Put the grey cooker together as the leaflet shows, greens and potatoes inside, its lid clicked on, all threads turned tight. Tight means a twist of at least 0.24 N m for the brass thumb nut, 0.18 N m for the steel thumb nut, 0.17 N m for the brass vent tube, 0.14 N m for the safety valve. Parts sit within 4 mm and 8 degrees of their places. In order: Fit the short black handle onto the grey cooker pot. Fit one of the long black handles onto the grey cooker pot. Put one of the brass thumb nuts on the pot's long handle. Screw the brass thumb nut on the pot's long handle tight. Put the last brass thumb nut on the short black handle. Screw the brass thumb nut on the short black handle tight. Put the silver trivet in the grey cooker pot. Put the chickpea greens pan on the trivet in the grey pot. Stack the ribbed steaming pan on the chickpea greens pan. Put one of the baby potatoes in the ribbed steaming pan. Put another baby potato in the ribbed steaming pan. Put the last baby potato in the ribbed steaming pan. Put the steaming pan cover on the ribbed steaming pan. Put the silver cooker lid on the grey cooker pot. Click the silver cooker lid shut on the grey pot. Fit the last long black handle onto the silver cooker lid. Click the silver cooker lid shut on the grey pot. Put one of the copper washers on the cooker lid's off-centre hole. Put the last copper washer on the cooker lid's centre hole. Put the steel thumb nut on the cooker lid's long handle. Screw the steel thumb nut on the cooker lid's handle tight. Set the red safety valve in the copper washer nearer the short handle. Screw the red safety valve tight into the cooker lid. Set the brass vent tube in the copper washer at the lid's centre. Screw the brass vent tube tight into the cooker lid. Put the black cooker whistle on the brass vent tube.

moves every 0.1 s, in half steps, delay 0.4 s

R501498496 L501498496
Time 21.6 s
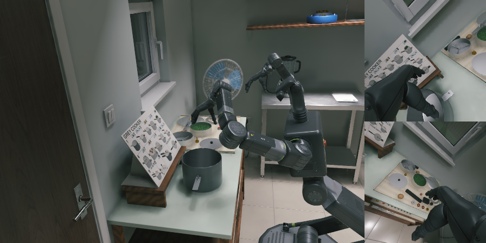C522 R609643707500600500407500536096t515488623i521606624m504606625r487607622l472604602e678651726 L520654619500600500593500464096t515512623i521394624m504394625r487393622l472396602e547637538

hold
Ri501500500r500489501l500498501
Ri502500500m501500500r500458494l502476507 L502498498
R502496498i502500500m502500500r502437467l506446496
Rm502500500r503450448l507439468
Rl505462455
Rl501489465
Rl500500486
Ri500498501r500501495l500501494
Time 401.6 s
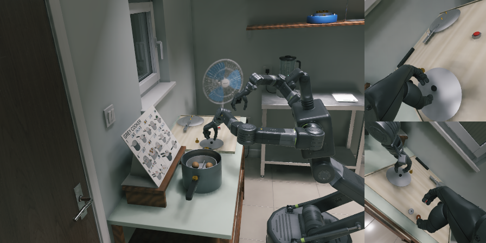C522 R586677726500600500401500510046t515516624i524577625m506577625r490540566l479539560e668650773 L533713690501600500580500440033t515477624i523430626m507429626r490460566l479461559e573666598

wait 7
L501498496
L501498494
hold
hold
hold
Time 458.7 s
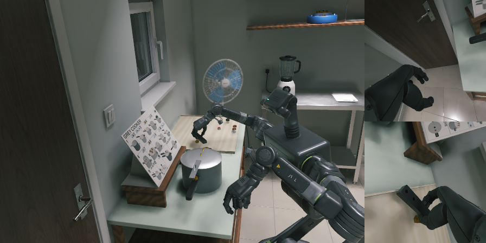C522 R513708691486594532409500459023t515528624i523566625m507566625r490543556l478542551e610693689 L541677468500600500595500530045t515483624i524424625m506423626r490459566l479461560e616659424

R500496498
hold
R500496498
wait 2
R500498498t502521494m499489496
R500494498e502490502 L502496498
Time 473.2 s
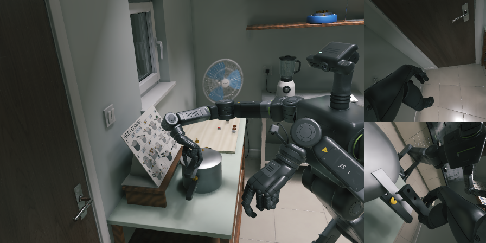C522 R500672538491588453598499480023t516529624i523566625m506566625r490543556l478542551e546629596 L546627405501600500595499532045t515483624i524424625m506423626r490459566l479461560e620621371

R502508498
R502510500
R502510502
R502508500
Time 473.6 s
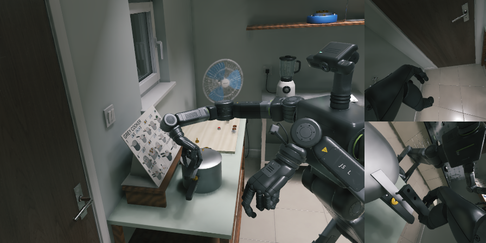C522 R499673537493591458598498478023t516529624i523566625m506566625r490543556l478542551e545629593 L546627405501600500595499533045t515483624i524424625m506423626r490459566l479461560e620621371

R502508500
R502508500
R502510500
R502510500
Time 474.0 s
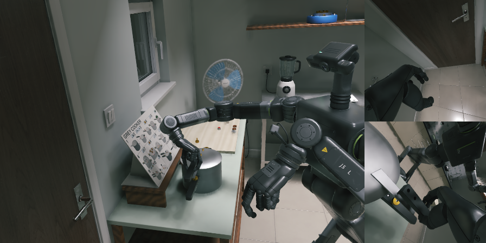C522 R499675537493591460597497478023t516529624i523566625m506566625r490543556l478542551e544630593 L546627405501600500595499532045t515483624i524424625m506423626r490459566l479461560e620621371

R504508501
R504508501
R502508500
R502510500t501521493i500491498
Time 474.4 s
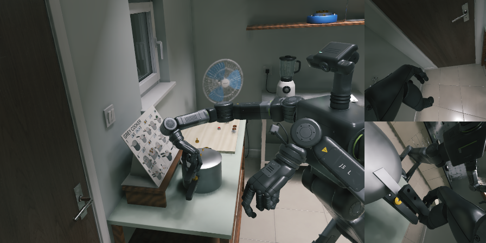C522 R499678537493591460597497478023t516529624i523566625m506566625r490543556l478542551e544631593 L546627405501600500595499533045t515483624i524424625m506423626r490459566l479461560e620621371

R502510502
R502506502
hold
R502498500
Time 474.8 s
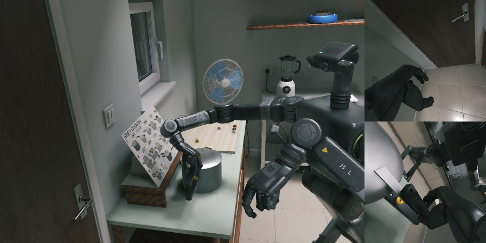C522 R499680537493591460597497478023t515529624i523566625m506566625r490543556l478542551e545632592 L546627405501600500595499533045t515483624i524424625m506423626r490459566l479461560e620621371

hold
hold
hold
hold
hold
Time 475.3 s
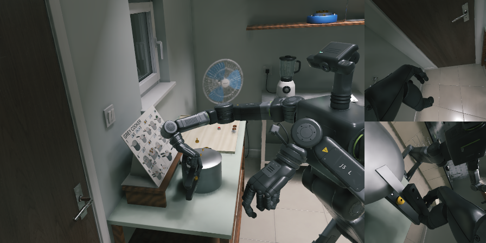C522 R499681537493591460597497478023t515529624i524567625m506566626r490543556l478542551e545632592 L546627405501600500595500533045t515483624i524424625m506423626r490459566l479461560e620621371

R502486502
R502472502
R502462502496498501500
R504460503492498501500t503521493i498490497
R505466505483496504500
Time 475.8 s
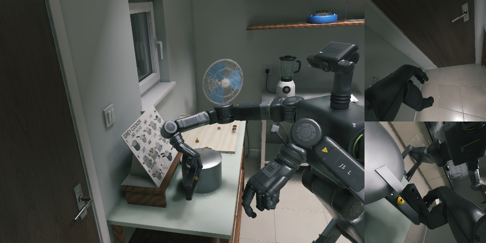C522 R499681537493592460597497478023t515529624i524567625m506566626r490543556l478542551e545632592 L546627405501600500595499532045t515483624i524424625m506423626r490459566l479461560e620621371

R505476509477494507500
R503488506483496506500
hold
hold
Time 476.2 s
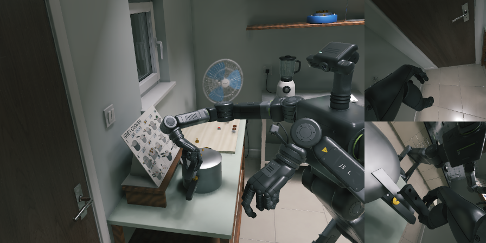C522 R499674537493590457598497479023t516529624i524567625m506566625r490543556l478542551e545631593 L546627405501600500595499532045t515483624i524424625m506423626r490459566l479461560e620621371

hold
hold
hold
hold
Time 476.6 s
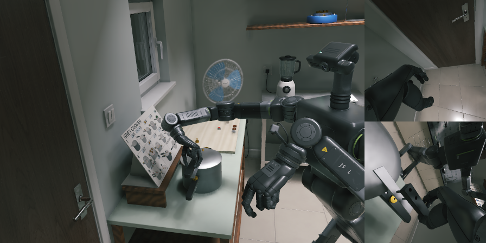C522 R499672538492585448598498481023t516529624i524567625m506566625r490543556l478542551e547631596 L546627405501600500595500533045t515483624i524424625m506423626r490459566l479461560e620621371

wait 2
R502498500502500500500
R501500496508502499500
R501504494510502497500
R501506496510502497500t501521493
R502506498
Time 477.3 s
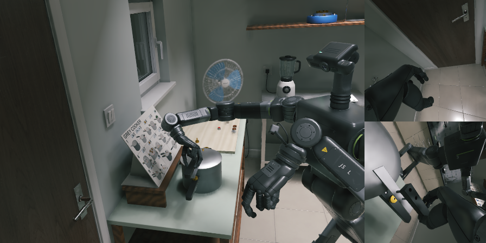C522 R499672538492585448598498481023t516529624i524567625m506566625r490543556l478542551e547631596 L546627405501600500595499532045t515483624i524424625m506423626r490459566l479461560e620621371

R502506498
R502508500
R502510500
R502510500
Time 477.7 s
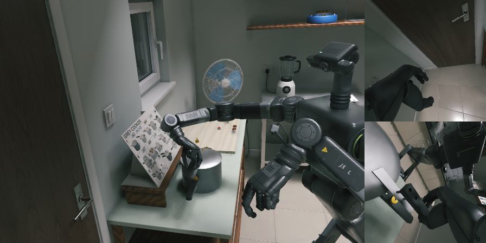C522 R499673537492588454598498480023t516529624i524567625m506566625r490543556l478542551e546631594 L546627405501600500595499533045t515483624i524424625m506423626r490459566l479461560e620621371

R502508500
R502508500
R502508500
R502508500
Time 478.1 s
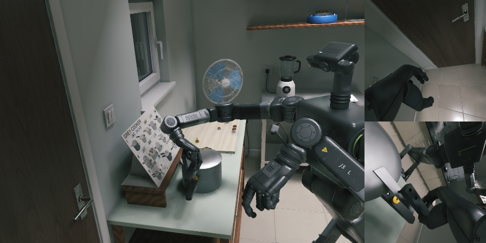C522 R499675537492589454598498480023t516529624i524567625m506566625r490543556l478542551e545632594 L546627405501600500595499532045t515483624i524424625m506423626r490459566l479461560e620621371

R502508500
R502508500
R502510500
R504510503
